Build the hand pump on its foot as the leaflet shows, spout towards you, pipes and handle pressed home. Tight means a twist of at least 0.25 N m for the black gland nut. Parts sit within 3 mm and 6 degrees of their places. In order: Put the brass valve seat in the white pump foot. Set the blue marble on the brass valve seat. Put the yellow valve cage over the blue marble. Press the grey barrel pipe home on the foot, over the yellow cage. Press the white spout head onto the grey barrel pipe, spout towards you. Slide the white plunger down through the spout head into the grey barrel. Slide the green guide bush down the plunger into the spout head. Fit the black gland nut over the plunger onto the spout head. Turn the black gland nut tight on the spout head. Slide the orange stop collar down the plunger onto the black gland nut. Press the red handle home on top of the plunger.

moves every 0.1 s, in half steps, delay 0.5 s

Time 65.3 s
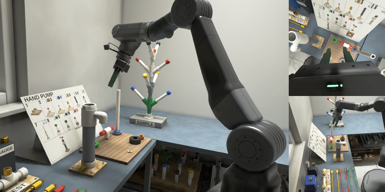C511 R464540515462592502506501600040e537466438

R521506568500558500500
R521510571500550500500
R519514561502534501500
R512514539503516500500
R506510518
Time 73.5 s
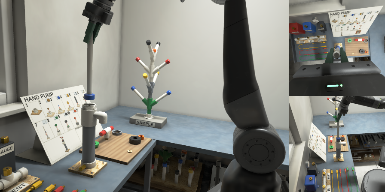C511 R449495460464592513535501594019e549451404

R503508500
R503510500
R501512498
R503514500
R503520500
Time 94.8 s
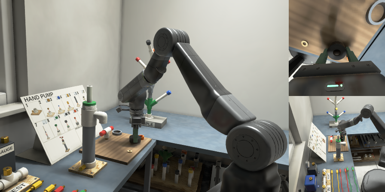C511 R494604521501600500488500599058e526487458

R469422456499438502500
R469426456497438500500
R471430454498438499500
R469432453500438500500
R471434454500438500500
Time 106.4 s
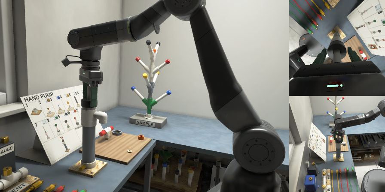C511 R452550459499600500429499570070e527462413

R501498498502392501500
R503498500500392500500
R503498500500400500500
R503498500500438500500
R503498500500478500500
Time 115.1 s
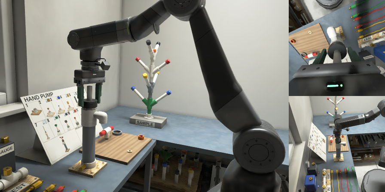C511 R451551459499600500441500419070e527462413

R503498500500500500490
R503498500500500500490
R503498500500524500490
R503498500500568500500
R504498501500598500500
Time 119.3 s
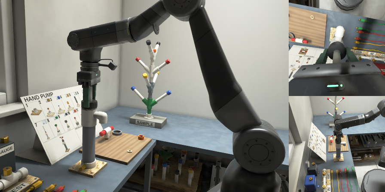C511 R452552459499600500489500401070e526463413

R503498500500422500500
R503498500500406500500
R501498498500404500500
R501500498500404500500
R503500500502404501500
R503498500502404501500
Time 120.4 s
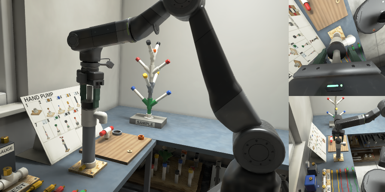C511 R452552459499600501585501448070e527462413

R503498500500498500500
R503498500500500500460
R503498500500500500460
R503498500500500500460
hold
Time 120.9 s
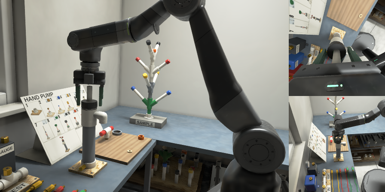C511 R452552459499600501599501515070e527462413

hold
R506498500500500500460
R506498500500508500490
R506498500500542500490
R506500500500580500490
R506500500500598500500
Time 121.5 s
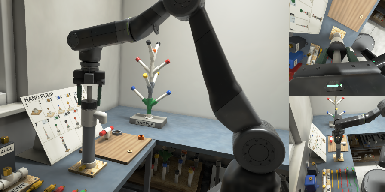C511 R451552459499600500599501516058e526463413

R504500498499602502500
R504500498499604502500
R506500500499604502500
R506500500499602502500
R506500500499598502500
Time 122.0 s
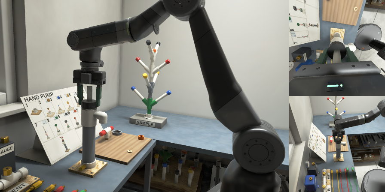C511 R451552459499600501591501458058e526463413

R506500500499580502500
R506500500500556500500
R506500500500530500500
hold
hold
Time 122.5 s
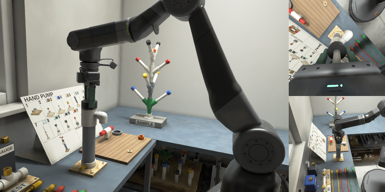C511 R451552459499600501521501402058e526463413

R504498498500504500500
R504498498500500500517
hold
hold
R504498498
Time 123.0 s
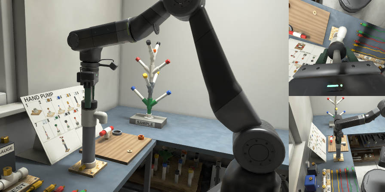C511 R451552459499600500505500400058e526463413

R503496500
R503480500
R506462505500498500500
R523456525501488498500
R541466548501474496500
R556492566501462493500
R563516574502452491500
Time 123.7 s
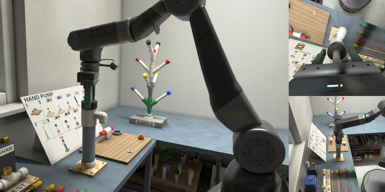C511 R452550459499600500504500400075e527462413

R563532574502446491500
R558538571503442490477
R555540568505442491500
R553540564506442492500
R550540561508442494500
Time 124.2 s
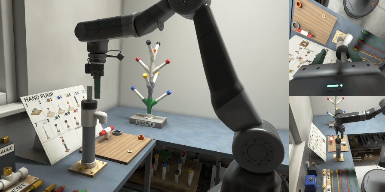C511 R463546473504600502532501405075e531461417

R549542560510442495500
R544544559510442495500
R543544558510442495500
R543546558511442496500
R543548558510442498500
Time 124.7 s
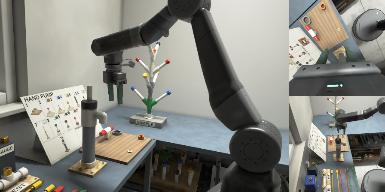C511 R476556490508599509573500432052e532463425

R541550556511442499500
R540554558511442499500
R542558559510442501500
R542562559510442503500
R539568556510446503500
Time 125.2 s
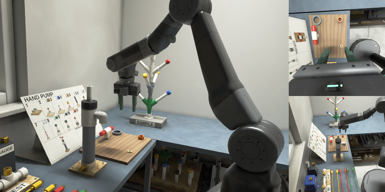C511 R488569506504598522598500481052e534465432

R534570553510452503500
R528570545506464502500
R523564535503478503500
R513548522502490501500
R504528508
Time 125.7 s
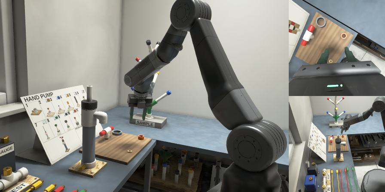C511 R500587524487595529592500539052e537470445

R500514503
R500506500
R501502498
hold
hold
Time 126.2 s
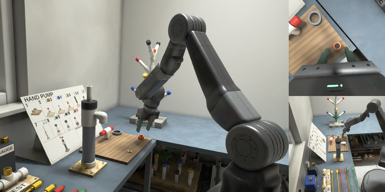C511 R504602533480594529583501556052e536479457

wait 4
R498498499
R497498497
hold
hold
hold
R496514505
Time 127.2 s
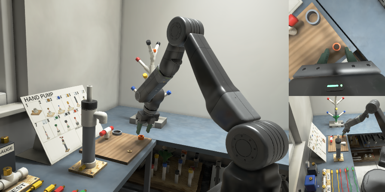C511 R504604533480594529583500556052e536480457

R492530509503498500500
R492530509
R495520506502500501500
R497514503
R497512503
R499506502
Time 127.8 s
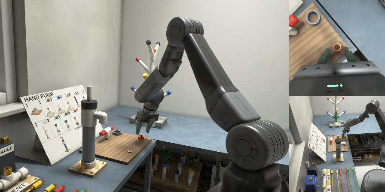C511 R503607534480594529583500556052e534482459

hold
R501498498
R501498498500500500460
R501498498500500500460
R501498498500500500460
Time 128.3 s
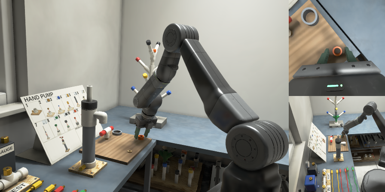C511 R502611536480593530583500556052e533486462

R500498497500500500460
hold
hold
hold
hold
hold
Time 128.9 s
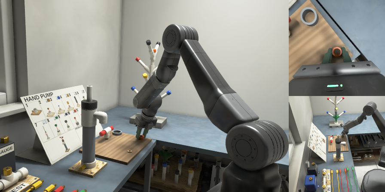C511 R502611536480593530583500556031e533486462

hold
R500476497
R496450492
R485426477500494500500
R476414464500490500500
R468410452500486500500
R464412443500484500500
R460414439500484500500
R458416438500484500500
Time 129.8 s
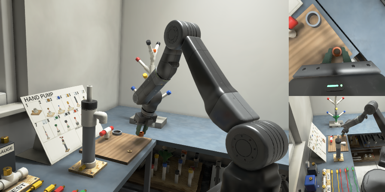C511 R500600533479593529581500559031e535480456

R458420435500482500500
R458422432500480500500
R455424433500480500500
R455424433497480500500
R455426430497480500500
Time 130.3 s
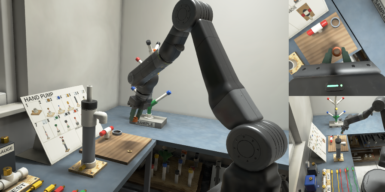C511 R490578519475593527573500569031e539466439

R455426430500480500500
R453428429500480500500
R453430429500482500500
R453432426499482502500
R453432426499482502500
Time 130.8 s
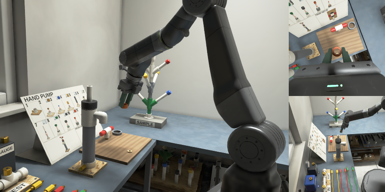C511 R476556498471593521557500582031e544457423

R451436424500484500500
R451438424500486500500
R453446426499490502500
R456456431499494502500
R469474450500496500500
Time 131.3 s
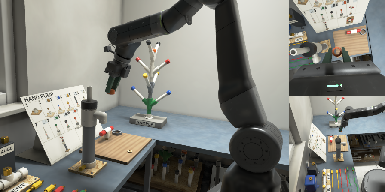C511 R464538480468593516543500590031e548453412

R483492470
R492500485
R496500492
hold
hold
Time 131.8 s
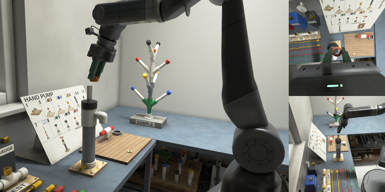C511 R452526461467593513535499593031e548452405

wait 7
R503508500
R504518498
R504518498
R503512500499500502500
R503510500
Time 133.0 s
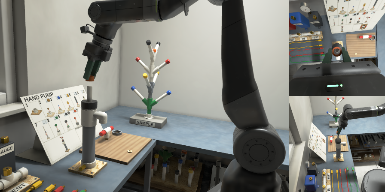C511 R450526460466593513535500594031e547452405

R503508500
R503508500
R503510500
R503510500
R503514500
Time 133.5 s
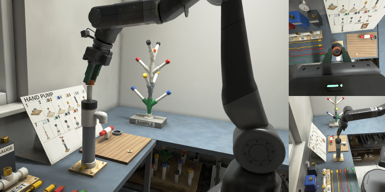C511 R451531460466593512535501594031e547452405

R503518500
R501524498
R501530498
R501534498
R503530500
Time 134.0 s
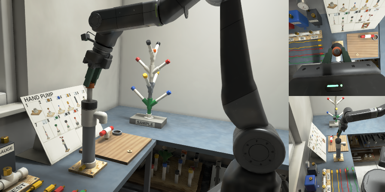C511 R451533460466593512535501594031e546453405

R503522500
R504514498
R503510500
R503510500
R503510500
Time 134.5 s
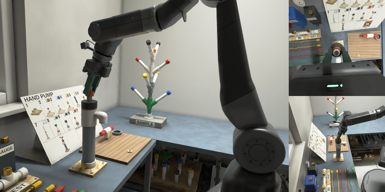C511 R451542459466593512535500594031e544454406

hold
hold
R503500500500500500517
hold
hold
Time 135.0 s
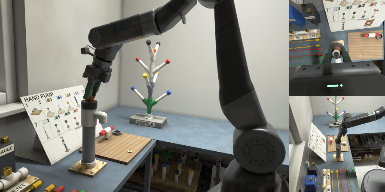C511 R451545459466593512535500594031e543454407

hold
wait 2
R501494498
R501476498
R499454504500504500500
R487440521498516496500
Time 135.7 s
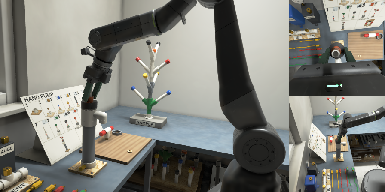C511 R451546460466593513535500594048e542454407

R475440542498528493500
R464472567496538492500
R464512585494544492500
R472542592494548492500
R483554588494552492500
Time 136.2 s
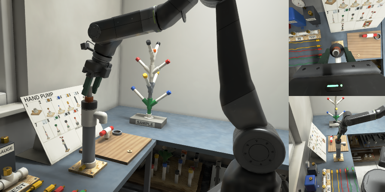C511 R448535463469594514543500590048e543454407

R495560583491554492500
R502564581490556494500
R509566579490556494500
R515568575490556494500
R522570573490556497500
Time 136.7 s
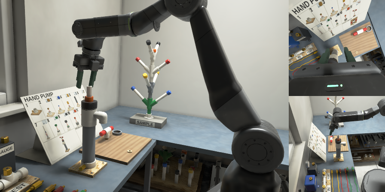C511 R441543485485597519578500563048e524465419

R527570570488556498500
R531570566489554501500
R535572564489550501500
R540574561490546502500
R543574555490542502500
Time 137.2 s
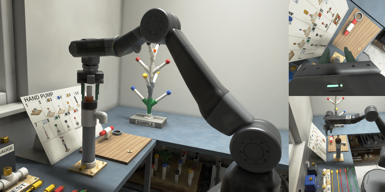C511 R444562507499599512599500513048e511483436

R542572543493532502500
R537568534496520502500
R524550518
R512528508500502500500
R504514501
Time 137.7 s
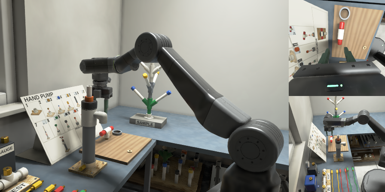C511 R454582523501600501595500469048e509497452

R503510500
hold
hold
hold
hold
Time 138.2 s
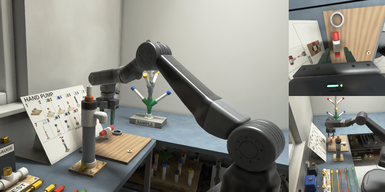C511 R458593527501600500593499463048e510503457

hold
hold
hold
R500498497
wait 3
R501518498
R500536497502502501500
R500544497
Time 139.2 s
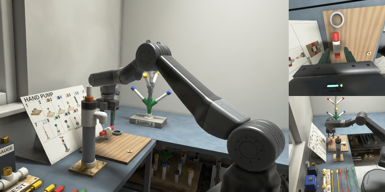C511 R458593527501600500593499463048e510503457

R501538498
R501528498
R501518498
R501514498
R501512498
hold
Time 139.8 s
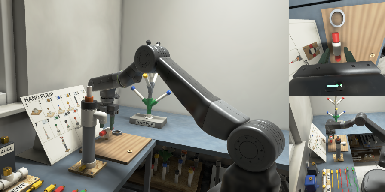C511 R458602527500600500593500463048e508506458

R501500498
R501498498499500502460
R501498498499500502460
R503498500500500500460
hold
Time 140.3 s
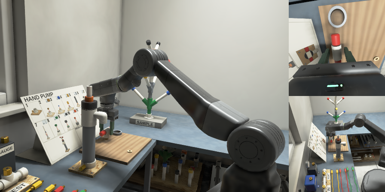C511 R458606527500600500593500463048e507508459

R501498498500500500460
hold
hold
hold
hold
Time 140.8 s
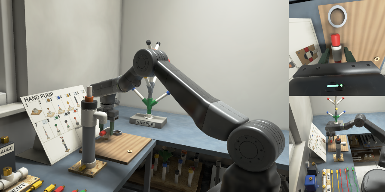C511 R458606527500600500593500463028e508508459

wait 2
R501482498
R501464498
R500446494
R500436487
R498422472
R498412456
R496410446500498500500
R497414442
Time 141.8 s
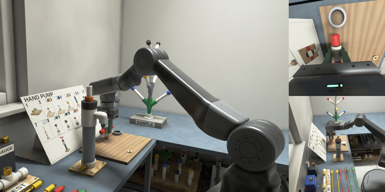C511 R458601527500600500593500463028e509505458

R495416438
R496416436
R496418434500498500500
R496420434
R495420432
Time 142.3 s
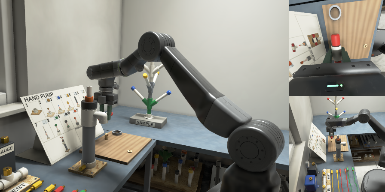C511 R456577515500600500593501464028e513489447

R495420432
R496420431500498500500
R496422431
R496424431
R496424428
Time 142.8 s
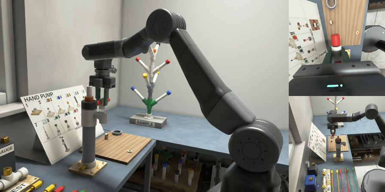C511 R455555497500600500593501464028e519475433

R495424425498498499500
R495428425
R496442428
R496460434
R498486456
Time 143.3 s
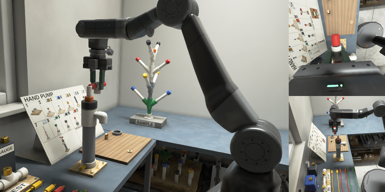C511 R453534478500600501594501465028e526465421

R500508479
R502512494
R503506497
hold
hold
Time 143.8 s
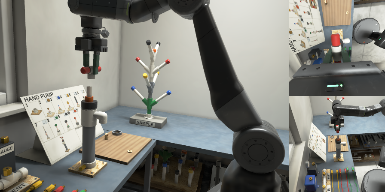C511 R451521461500600500594500466028e530460412

hold
hold
hold
hold
hold
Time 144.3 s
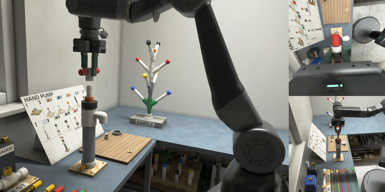C511 R451523459500600500594500466028e530460411

R506500500
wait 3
R501506498
R503514497499500502500
R503516497
R504512498
R504510498
R503508500
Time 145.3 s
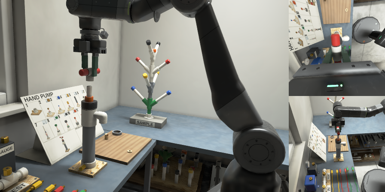C511 R451524459500600500594500466028e530460411

R503506500
R503508500
R503508500
R503508500
R503508500
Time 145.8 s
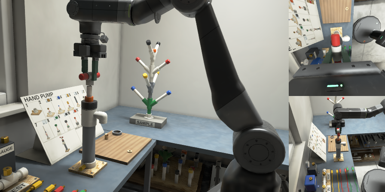C511 R451528459500600499594500466028e530460411

R503510500
R503508500
R503508500
R503510500
R501512498
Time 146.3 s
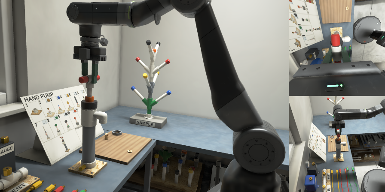C511 R451531459500600499594500466028e530460412

R501520498500498500500
R501526498
R503532500
R503536500
R499538502
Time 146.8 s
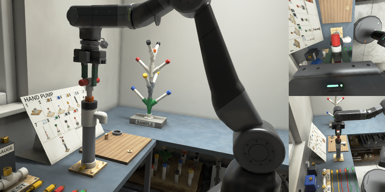C511 R451533459499600500594501466028e530460412

R495538503
R497540503
hold
R500540500
hold
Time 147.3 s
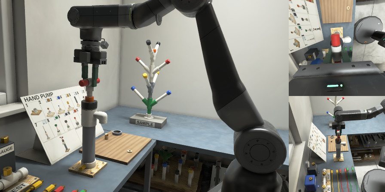C511 R451533459499600500594501467028e530460412

hold
R500518500
R503502500498500499517
R503498500
hold
